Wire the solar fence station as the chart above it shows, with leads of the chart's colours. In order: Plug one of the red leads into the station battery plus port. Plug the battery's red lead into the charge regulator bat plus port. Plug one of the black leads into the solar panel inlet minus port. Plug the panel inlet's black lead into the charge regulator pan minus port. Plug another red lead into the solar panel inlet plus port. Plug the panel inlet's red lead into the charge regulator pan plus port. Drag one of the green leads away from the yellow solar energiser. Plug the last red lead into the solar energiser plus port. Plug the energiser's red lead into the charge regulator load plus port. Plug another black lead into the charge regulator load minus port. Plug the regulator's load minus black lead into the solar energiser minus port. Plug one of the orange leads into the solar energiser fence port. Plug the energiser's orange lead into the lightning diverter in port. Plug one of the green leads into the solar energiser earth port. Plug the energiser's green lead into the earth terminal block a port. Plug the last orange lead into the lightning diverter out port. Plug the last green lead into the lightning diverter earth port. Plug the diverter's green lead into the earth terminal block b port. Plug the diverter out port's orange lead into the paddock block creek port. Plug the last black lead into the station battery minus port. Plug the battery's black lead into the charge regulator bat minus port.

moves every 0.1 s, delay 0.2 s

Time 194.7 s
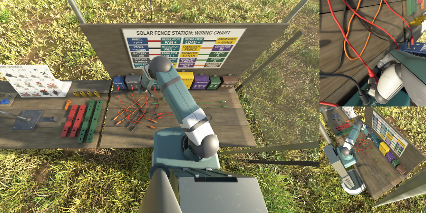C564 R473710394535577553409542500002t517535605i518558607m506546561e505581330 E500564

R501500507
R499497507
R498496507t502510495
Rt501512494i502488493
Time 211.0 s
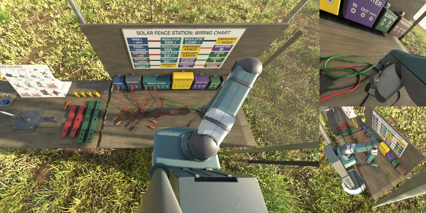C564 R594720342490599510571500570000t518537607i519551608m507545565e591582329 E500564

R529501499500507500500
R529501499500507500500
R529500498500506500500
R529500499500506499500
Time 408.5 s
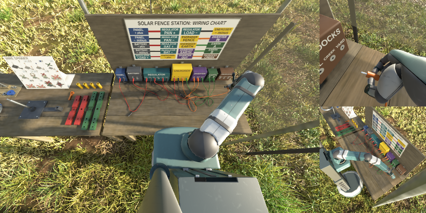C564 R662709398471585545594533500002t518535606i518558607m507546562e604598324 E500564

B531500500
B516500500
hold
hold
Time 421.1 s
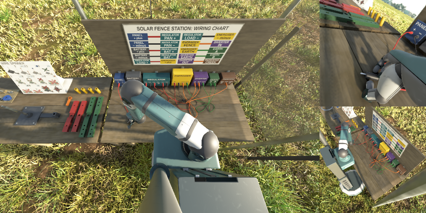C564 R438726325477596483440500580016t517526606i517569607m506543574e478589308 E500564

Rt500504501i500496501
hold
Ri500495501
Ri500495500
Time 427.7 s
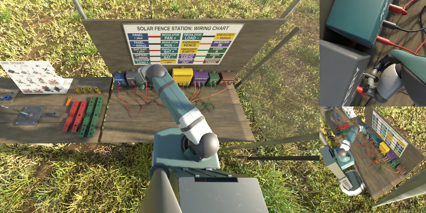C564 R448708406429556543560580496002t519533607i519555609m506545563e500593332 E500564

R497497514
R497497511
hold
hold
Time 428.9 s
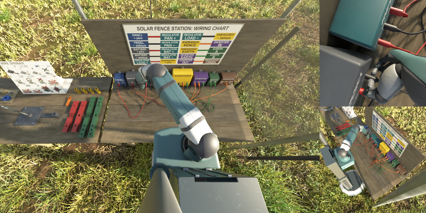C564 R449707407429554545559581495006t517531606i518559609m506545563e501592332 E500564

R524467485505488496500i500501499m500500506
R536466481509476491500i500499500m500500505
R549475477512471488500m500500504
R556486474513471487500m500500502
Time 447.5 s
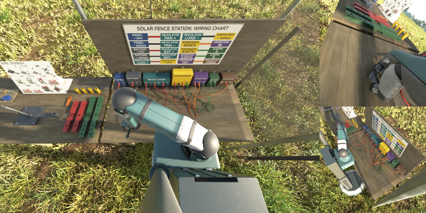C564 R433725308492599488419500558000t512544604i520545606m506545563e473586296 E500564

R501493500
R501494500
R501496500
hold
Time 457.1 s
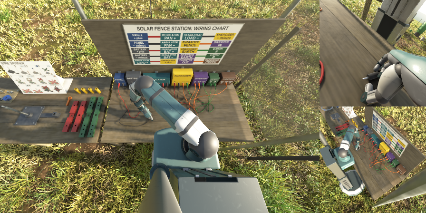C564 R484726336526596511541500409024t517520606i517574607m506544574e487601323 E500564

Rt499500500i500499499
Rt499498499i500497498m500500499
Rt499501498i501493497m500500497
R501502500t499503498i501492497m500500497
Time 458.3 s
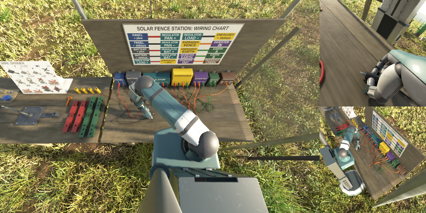C564 R484727336526596511541500409003t518533605i518558607m506544566e487601323 E500564

R502502495506517480500m500500503
R502502496504514483500m500500504
R501502498502507491500t500499501m500500504
R501502499m500500503
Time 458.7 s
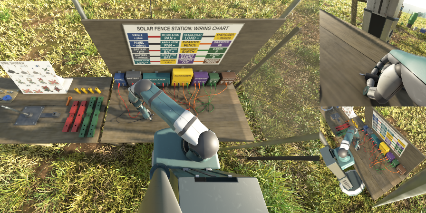C564 R485726334547588511523500403005t518531605i519557607m506544566e486608322 E500564

Ri500501500m500500503
hold
Rt500505499i501496498
Rt501513495i503488493m500500499
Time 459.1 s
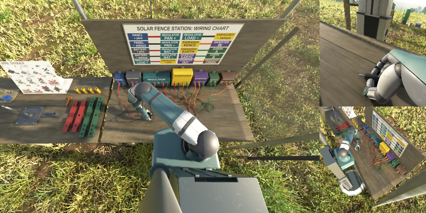C564 R486726334554584509517500401006t518530605i519557607m506544570e485611322 E500564

Rt502520490i504481488m500500497
Rt502521488i501481487
R501498499t503522487i499481487m500500497
R501493499i503480487m500500497
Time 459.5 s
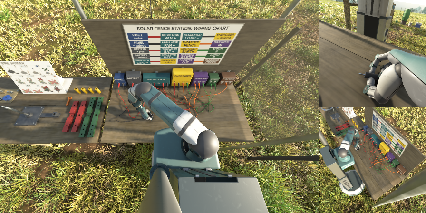C564 R486726334554584509517500401002t518533605i524555606m506544569e485611322 E500564

R500479499506505497500t503520488i504481488m500500497
R501459498516514494500t501516490i503484490m500500497
R502449499524524491500t501512493i503487493m500500497
R504451503528532489500i503486492m500501498
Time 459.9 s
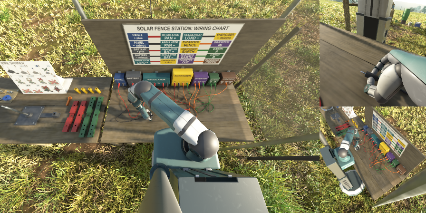C564 R486723334555583510515502401001t519534606i519556607m506544565e485607322 E500564

R505460508528536489500t501515491i504484490
R506467512527539490500t501517490i504482488
R507473514526541491500t502519488i505480486
R507477515524542492500t502521486i505479484
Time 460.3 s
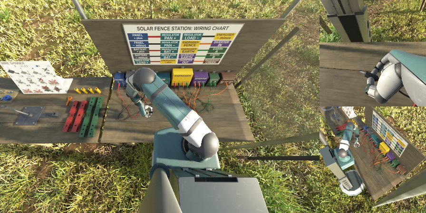C564 R488703335571569512477539411001t519534606i519556607m506545563e490584320 E500564

R507481516522542493500
R506484517521543493500
R506486517520544494500i505479485
R507488518519544495500
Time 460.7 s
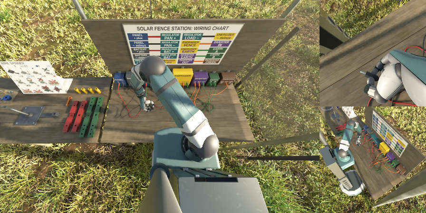C564 R491692340580559488443569456001t518534606i519556607m506545562e499572321 E500564

R507489519518545496500
R507491519517545497500
R507493519516546498500
R507495519515546499500
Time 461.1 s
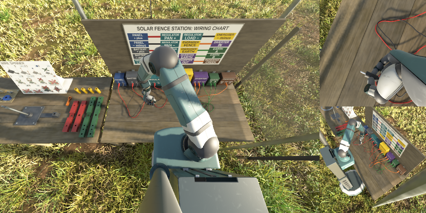C564 R493687346566561456439578516001t518535606i519556607m506545562e508564321 E500564

R507496519514547500500
R507497520513547501500
R506499521512547503500
R506501522512547504500
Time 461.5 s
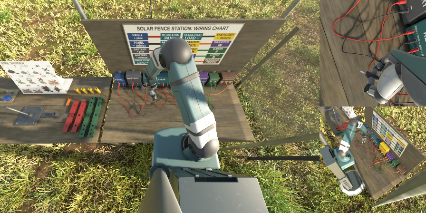C564 R495685354530572437469570565001t518535606i519556607m506545562e517558321 E500564

R506503522511546506500
R507504523511546507500
R506505521509542508500
R505505517507533507500
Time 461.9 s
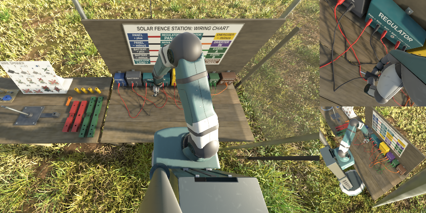C564 R496686363484582445518557580001t518535606i519556607m506545562e523555320 E500564

R504505514506526506500
R504505513505523506500t502519488i505480486
R504505513505522507500t501517489i504482487
R503506514505522507500t500513492i503485490m500501499
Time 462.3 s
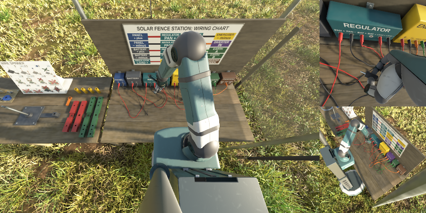C564 R497688371456584468548552570001t518535606i519556607m506545562e525555321 E500564

R503507514504523508500t500509495i503488494
R504507514504523508500t500508495i502489494
R504508514504522509500t501511494i503487492
R503509515504522509500
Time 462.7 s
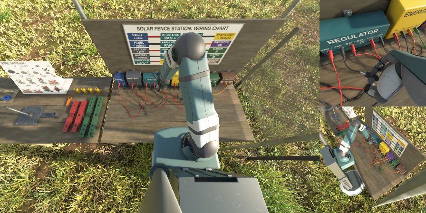C564 R497690377441580490564554555002t518535606i519556607m506545562e526557323 E500564

R502510516504522510500m500500501
R503511516504521510500t501514492i504485490
R504511516504521511500t501516490i504483488
R503513518503521511500t501518489i504481487
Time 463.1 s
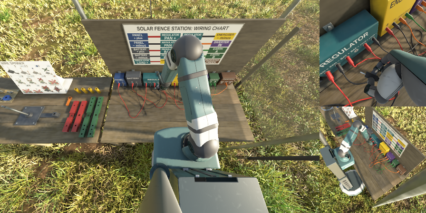C564 R498694385431570519572561534002t518534606i519556607m506546562e525561327 E500564

R502513516503519510500t502520487i505479485m500499500
R502511513502515508500t503521486i505479484
R502508510502511507500t502520488i504480486
R502508508502510506500t502516491i504483489m500501499
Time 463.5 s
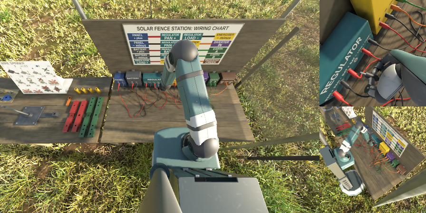C564 R499698393431558542569571516002t518534606i519556607m506546563e524567331 E500564

R502510508502510507500t501512494i503486492m500501498
R501512511502511507500t500508495i502489494
R500513512502512508500m500499500
R501514512502512508500t502512493i503487493
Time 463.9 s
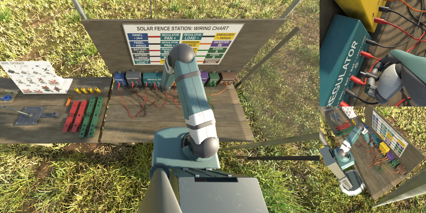C564 R499702398433550555564577508002t518534606i519556607m506546561e524572334 E500564

R501512509501509506500t502515492i503484491m500500501
R500507504t502512494i503487493
Rt501515492i503485491m500500501
Rt502517490i504482489
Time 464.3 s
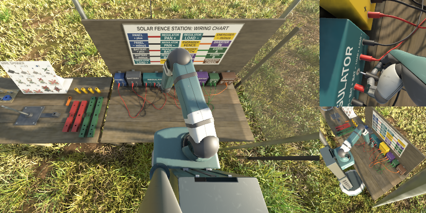C564 R500707403438542566556583500002t518534606i519556608m506545561e523579338 E500564

Rt502520488i504481487
Rt503522486i505479485
R498501501499500500500t503524484i505477483
R496503502495499498500
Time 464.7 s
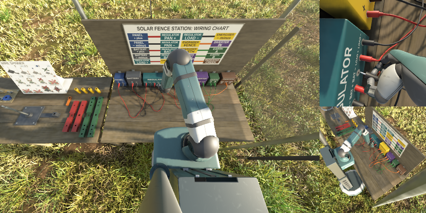C564 R500707403438542566555583499002t518534606i519556608m506545562e523579338 E500564

R495505503492499497500
R495505504492499497500
R496503503494499498500
hold
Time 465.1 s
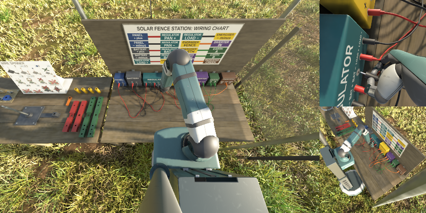C564 R499708403438546564557582496001t518534606i519556608m506545562e523579338 E500564

R498500500499499499500
R499500500
R499500500500500500500
Rt502520488i504480487
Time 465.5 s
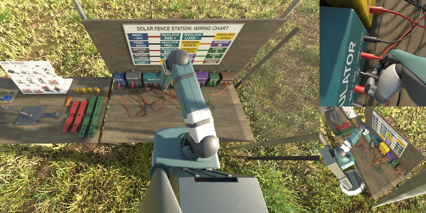C564 R498709404439552560559580490001t518534606i519556608m506545562e522580338 E500564

R500500500t502521487i504479486
R500500502t502518490i504482489m500500499
R500500505t502514493i503485492m500501499
R499500506t502514492i503485491
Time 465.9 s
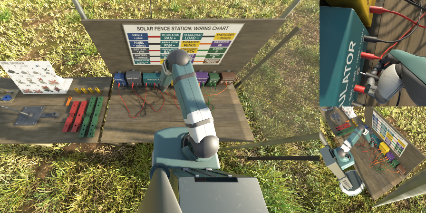C564 R498709404439552560559580490001t517534606i519556608m506545562e522580338 E500564

R499500505t502517490i504482489
R500499504500501500500t502520488i504480486m500499501
Rt503522487i505479485
R501498503t503524485i505477483
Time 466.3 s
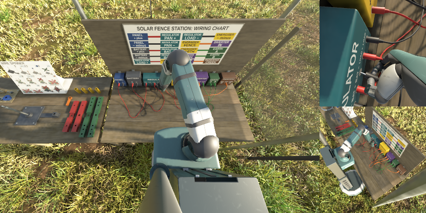C564 R499710405439552560559580490002t517534607i518556609m506546561e523580338 E500564

R502497504t504525484i506476482
R502497504
R501497503500500500500
hold
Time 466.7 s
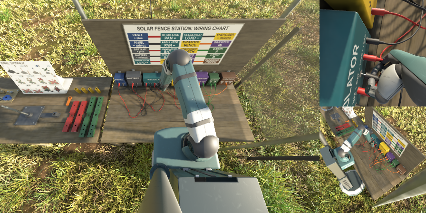C564 R500709406440552560559580489001t516534607i518556609m506545562e523580338 E500564

hold
R499497505503503503500
R499496507505506505500
R499496510
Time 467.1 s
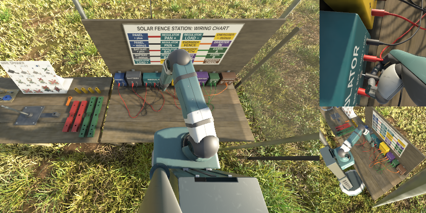C564 R500709406440553560559580488001t516534607i518556609m506545562e524580338 E500564

R498496513
R498496514
R497497515
R496497513
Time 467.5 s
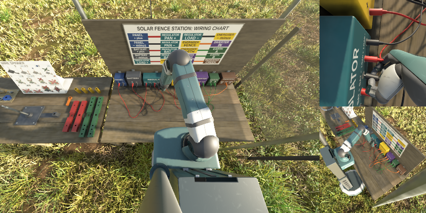C564 R500708408442548566555583488001t515535607i518556609m506545562e523581339 E500564

hold
hold
R497497505t506522486i505478484m500500501
R498496499t505512494i502489492m500499505
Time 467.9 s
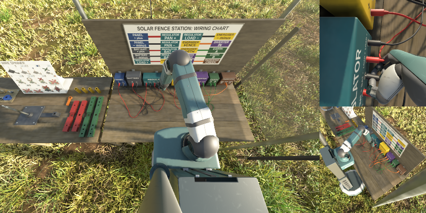C564 R500708409442548566555583487001t514535606i518556609m506545562e524581339 E500564

R498497496499494497500t504500499i500503498m500499509
R498496495496488493500t503495500i497508499m500499509
R499496494494485491500t502495500i493508498m500500507
R499498493493485491500t501495500i496506499m500500504
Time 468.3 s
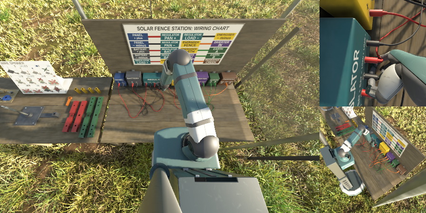C564 R501708407441549564556582488001t516534607i524557609m506544567e524580338 E500564

R500499493492485491500t500499500
R500498493492485492500
R501498493492485492500
R501499493493486493500
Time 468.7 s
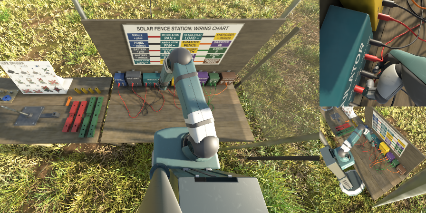C564 R500708403437562547567574493011t518529607i517566607m506543574e524578337 E500564

R501500496496491496500i499499500
Ri499498501
hold
Ri499498500
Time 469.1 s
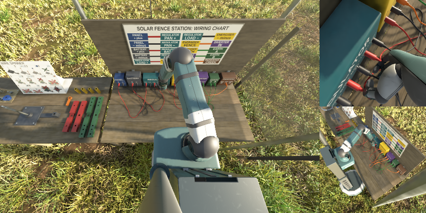C564 R500708400436571529574567499010t518530607i517567607m506543574e524577337 E500564

hold
Rt500504500i500494500
R501500499i501494500
R502501499i501494500
Ri501494499
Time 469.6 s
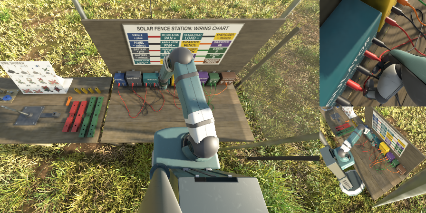C564 R500708400436571529574567500008t518530607i517564608m506543574e524577337 E500564

R501500501t500502500i501494500
R500500502t500502500i501494500
R500499503t500503500i501494500
R500499505t500503500i500499499
